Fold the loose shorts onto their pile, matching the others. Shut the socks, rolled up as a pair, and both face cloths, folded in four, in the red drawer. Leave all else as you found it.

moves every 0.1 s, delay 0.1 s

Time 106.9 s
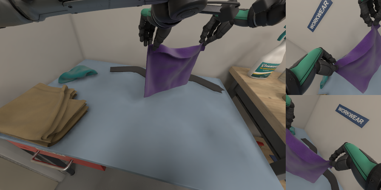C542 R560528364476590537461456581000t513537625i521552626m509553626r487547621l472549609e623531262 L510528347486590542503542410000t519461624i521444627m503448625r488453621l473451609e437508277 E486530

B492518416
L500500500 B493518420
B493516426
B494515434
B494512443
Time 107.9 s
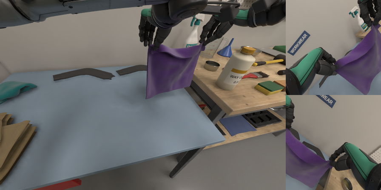C542 R559527364476590537461456581000t512538625i521551626m509554626r487547621l472549609e623531263 L510528347486590542503543410000t521461624i521444627m503448625r488453621l473451609e437508277 E486530

hold
hold
hold
hold
hold
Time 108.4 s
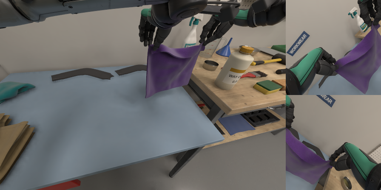C542 R559528364476590537461456581000t512538625i521551626m509554626r487547621l472549609e623531263 L510528347486590542503543410000t521461624i521444627m503448625r488453621l473451609e437508277 E486530

R496501489 L496501490
R492502478499501500500 L491502480499501500500
R490503472498502499500 L488503474499502499500
R490504473 L488503475498502499500
R491507475498501499500 L489506478498502500500
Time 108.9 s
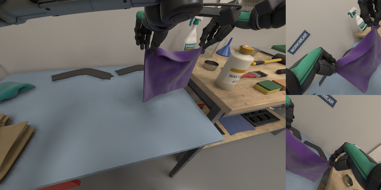C542 R556529355478590536462458582000t512538625i521551626m509554626r487547621l472549609e625530257 L506529338488590541501542409000t521461624i521444627m504448625r488453621l473451609e430509276 E486530

R491509477498501500500 L490509480498502500500
R491510478498502500500 L491510481498502500500
R491510479 L491510482e485503496
R492510480498501499500 L490510483498501500500e485501495
R492512481498501499500 L490512485498502499500
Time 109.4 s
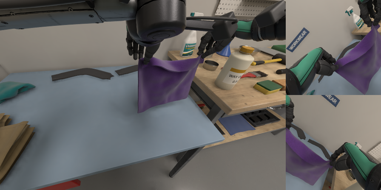C542 R552534344479591535464460584000t512538625i521551626m509554626r487547621l472549609e627528248 L501534329489591539499540408000t521461624i521444627m504448625r488453621l473451609e422511274 E486530

R491515482497502499500 L490515486497502499500
R491518482496502499500 L490518487496502499500
R491520484495502499500 L490520488495502499500
R493521488496502499500 L492521491495502499500
R495521496496501499500 L495521498495501499500
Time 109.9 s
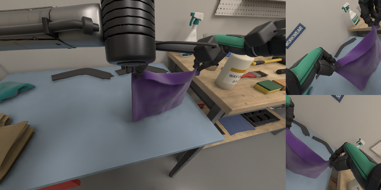C542 R548543335482594530467466588000t512538625i521551626m509554626r487547621l472549609e628527244 L497543322493594534496534406000t521461624i521444627m504449625r488453621l473451609e415516272 E486530

R497519505496500499500 L497519506496501500500
R497517515496500499500 L497517515496500500500
R495516521496500499500 L495516521496500499500e497507500
R494515524496500499500 L494515524496500499500
R494514525497500499500 L494514524497500499500
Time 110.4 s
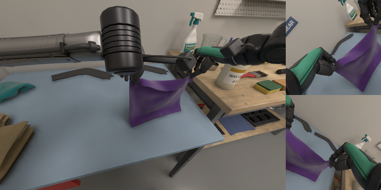C542 R546552342483596523466472590000t512538625i521551626m509554626r487547621l472549609e626530254 L494552329494596527496527404000t521461624i521444627m504449625r488453621l473451609e413520272 E486530

R494513524497500499500 L495513523497500499500
R495512523497501499500 L495513523497500499500
R495511523497501499500 L494512523497500499500
R495511523498500499500 L494511523497500499500
R494511523498500500500 L494510523497500499500
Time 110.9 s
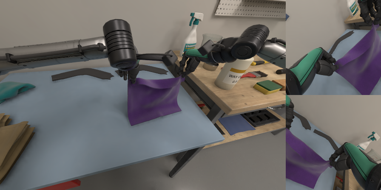C542 R543558354485597518466478591000t512537625i521551626m509554626r487547621l472549609e621535267 L492559341495597522496522402000t521461624i521444627m504449625r488453621l473451609e414525274 E486530

R494510523498500500500 L495510523498500499500e503504502
R494510523497500499500 L495511523498500499500e504503502
R495510523 L495510523
R495510523499500499500 L494511523498500499500
R495511523499500500500e488505517 L494511522
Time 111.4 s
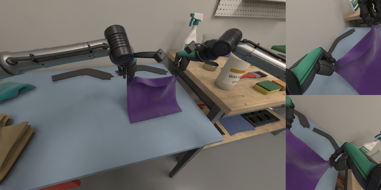C542 R540564365486598514466482592000t512537625i521551626m509553626r487547621l472549609e615540277 L489564353496598518496518402000t521461624i521444627m504449624r488453621l473451609e417528275 E486530

R494510523499500500500 L494510523499500500500
R495509521499501500500 L495509521499500500500
R497505514 L497505514
hold
hold
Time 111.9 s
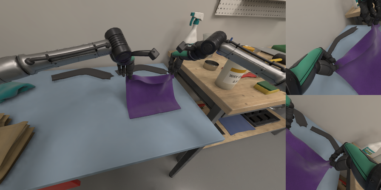C542 R538568373486598512466484593000t512537625i521551626m509553626r487547621l472549609e610541283 L487568361497599516497516401000t521461624i521444627m504449624r488453621l473451609e420530276 E486530

L500499499
hold
hold
R500500500
R500500499 L500500499
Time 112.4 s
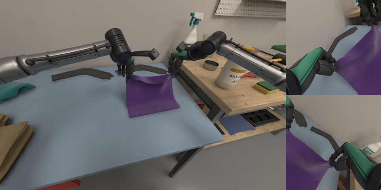C542 R538568373486598512466484593000t512537625i521551626m509553626r487547621l472549609e610541283 L487568361497599516497516401000t521461624i521444627m504449624r488453621l473451609e419530276 E486530

R501506499499499500500 L501506498499500499500
R502514499498499499500 L502514498498499499500
R503519498497499499500 L503519497497499499500
R502519497497499499500 L504518495497499499500e502504501
R502516495497499499500 L503515492497499499500
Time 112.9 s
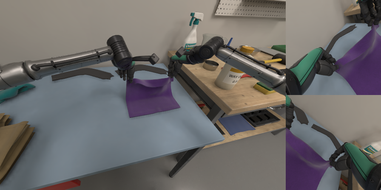C542 R539574373487599509465487593000t512537625i521551626m509553626r487547621l472549609e611543282 L488574359498599513498513401000t521461624i521444627m504449624r488453621l473451609e420533277 E486530

R502513493496499499500 L503512490496499499500
R502510490496499499500 L502510488496499499500
R503509487496499499500 L504509486496500499500
R503508484496499499500 L504507483496500499500
R504507482496499499500 L504507481496499499500
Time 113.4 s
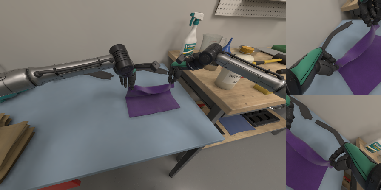C542 R541580367489599502463494593000t512537625i521551626m509553626r487547621l472549609e612543280 L490580353500600507499506400000t521461624i521444627m504449624r488453621l473451609e419535276 E486530

R504506482496499499500 L504506481496499499500
R504506483496499499500 L504507481496499500500
R504506483496500499500 L504506482496500500500
R504506483496500499500 L504506482496500499500
R504505483496499499500 L504505482496499499500e496499498
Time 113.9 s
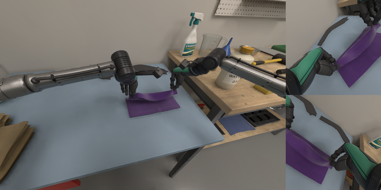C542 R543583358490599496462500593000t512537625i521551626m509553626r487547621l472549609e616542276 L492583344501600500500500400000t521461624i521444627m504450624r488453621l473451609e417537275 E486530

R504505484496499499500 L504505482496499499500
R504506484496499499500 L504505483496499499500
R504507484496499499500 L504506483495500499500
R503509484495499499500 L504508484495500499500
R503511485495500498500 L503511485495500499500
